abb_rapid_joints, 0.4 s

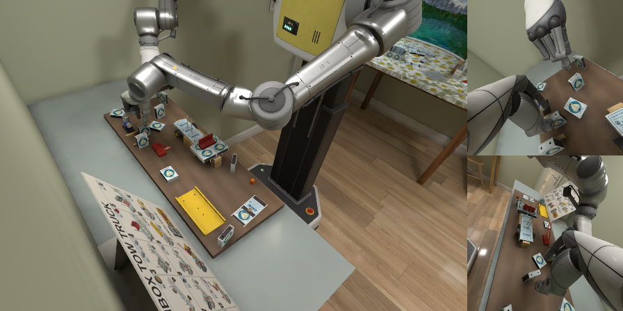R joints 54 87 -83 129 75 -26 -4, 499 -304 985, 0 0 -100, 50 87 0, 29, tips 13 20 134, 16 83 135, 7 47 80, -11 43 71. L joints 61 3 -58 70 66 -58 -20, 611 -227 946, -1 -4 -100, -6 100 -4, 13, tips 15 -30 134, 17 -72 135, 7 -47 81, -11 -43 72. Torso joints 844. Base. Camera 879 525 1535, -49 -51 -70, -77 64 7
T_ROB_R: MoveAbsJ [54.0,86.8,-82.7,128.7,75.1,-25.6,-4.2], vmax, fine, tool0;
T_ROB_R: g_MoveTo 29.1;
T_ROB_R: Set_thumb [13.5,19.6,134.1];
T_ROB_R: Set_index [16.2,82.6,135.1];
T_ROB_R: Set_middle [6.7,47.1,79.9];
T_ROB_R: Set_ring [-10.7,43.4,71.0];
T_ROB_L: MoveAbsJ [60.6,3.0,-58.2,70.4,66.4,-58.4,-20.4], vmax, fine, tool0;
T_ROB_L: g_MoveTo 13.3;
T_ROB_L: Set_thumb [15.1,-29.8,134.4];
T_ROB_L: Set_index [16.6,-71.5,135.3];
T_ROB_L: Set_middle [7.0,-47.2,80.6];
T_ROB_L: Set_ring [-10.8,-43.3,71.5];
Set_torso [844.1];
Set_base [0.0,0.0,0.0];

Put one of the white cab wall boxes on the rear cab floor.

T_ROB_R: Set_thumb [13.3,20.0,134.2];
T_ROB_R: Set_index [16.3,82.0,135.3];
T_ROB_R: Set_middle [6.7,47.2,80.0];
T_ROB_R: Set_ring [-10.6,43.4,71.1];
T_ROB_L: MoveAbsJ [60.4,2.8,-58.4,69.9,65.9,-57.7,-20.6], vmax, fine, tool0;
T_ROB_L: g_MoveTo 13.5;
T_ROB_L: Set_thumb [14.9,-29.6,134.5];
T_ROB_L: Set_index [16.4,-71.9,135.3];
T_ROB_L: Set_middle [7.0,-47.1,80.8];
T_ROB_L: Set_ring [-10.8,-43.1,71.8];
Set_base [0.0,-0.1,0.0];
